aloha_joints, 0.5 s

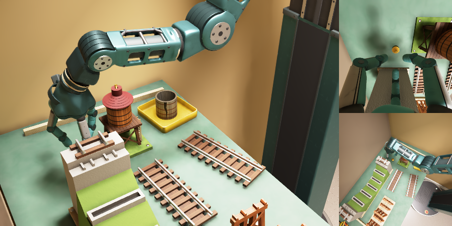R joints 4 28 71 -18 -64 -152, 594 -64 104, -1 0 -100, -87 49 1, 40, tips 0 -29 152, 24 14 152, -25 14 153. Torso joints 777. Base. Camera 790 679 726, -41 -69 -60, -85 52 -2
[0.064, 0.491, 1.246, -0.317, -1.118, -2.645, 0.27, 0.000, -0.029, 0.152, 0.024, 0.014, 0.152, -0.025, 0.014, 0.153, 0.777, 0.000, 0.000, 0.000]

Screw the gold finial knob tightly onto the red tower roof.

[0.083, 0.485, 1.052, -0.263, -0.883, -2.724, 0.27, 0.000, -0.029, 0.153, 0.024, 0.014, 0.152, -0.024, 0.015, 0.153, 0.777, 0.000, 0.000, 0.000]
